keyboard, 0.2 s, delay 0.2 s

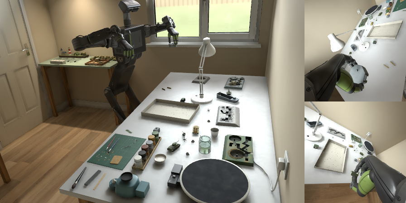R -192 430 1706, 0 100 0, 69 0 -72, 4, tips 18 33 107, 18 58 108, 6 44 65, -10 42 57, -22 41 52. L 152 441 2218, 1 100 0, -53 0 85, 60, tips 16 -9 124, 24 -83 125, 7 -83 125, -10 -43 56, -22 -42 51. Base. Camera 1567, -3 41 91, 100 7 0

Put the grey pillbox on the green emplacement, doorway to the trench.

R> a1 x4 L> a1 x15 B 25 -29 -0.7
